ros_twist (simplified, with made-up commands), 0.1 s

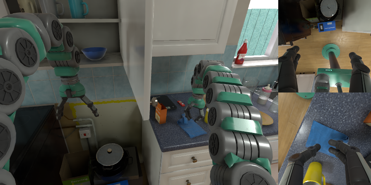R 723 -375 984, 0 1 -100, 74 67 0, 20, tips 0 -19 145, 12 18 146, -12 18 146. L 559 214 1161, 0 0 -100, 0 -100 0, 126, tips 0 75 145, 12 -74 147, -12 -74 147. Camera 41 -6 1521, 89 -6 -46, -7 -100 0

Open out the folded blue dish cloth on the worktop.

right_twist: {linear: {x: 0.042, y: -0.030, z: -0.077}, angular: {x: 0.00, y: 0.04, z: -0.20}}
right_gripper: {position: 0.020}
right_thumb: {thumb_x: 0.000, thumb_y: 0.000, thumb_z: 0.000}
right_index: {index_x: 0.000, index_y: 0.000, index_z: 0.000}
right_middle: {middle_x: 0.000, middle_y: 0.000, middle_z: 0.000}
left_twist: {linear: {x: 0.000, y: 0.000, z: 0.000}, angular: {x: 0.00, y: 0.00, z: 0.00}}
left_gripper: {position: 0.126}
left_thumb: {thumb_x: 0.000, thumb_y: 0.000, thumb_z: 0.000}
left_index: {index_x: 0.000, index_y: 0.000, index_z: 0.000}
left_middle: {middle_x: 0.000, middle_y: 0.000, middle_z: 0.000}
